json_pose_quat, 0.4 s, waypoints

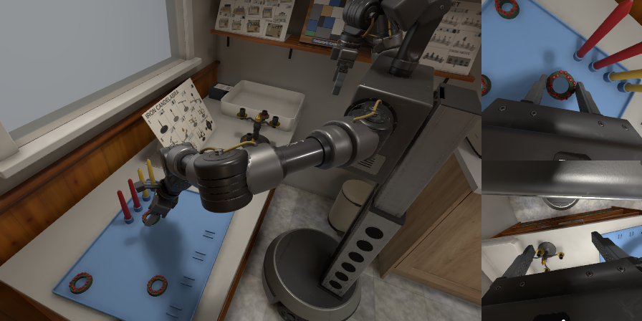R 210 15 462, 0 0 -100, -26 97 0, 110. L 551 575 90, 40 31 -86, 62 -78 0, 55. Base. Camera 73 863 766, 37 -67 -64, -84 -54 8
{"right": {"position": [0.210, 0.015, 0.462], "rotation": [0.001, -0.131, 0.991, 0.000], "gripper": 0.110}, "left": {"position": [0.551, 0.575, 0.090], "rotation": [0.085, -0.910, -0.319, -0.250], "gripper": 0.055}, "base": [0.000, 0.000, 0.000]}

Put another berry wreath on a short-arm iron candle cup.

{"left": {"position": [0.579, 0.423, 0.123], "rotation": [0.052, -0.947, -0.185, -0.256], "gripper": 0.045}}
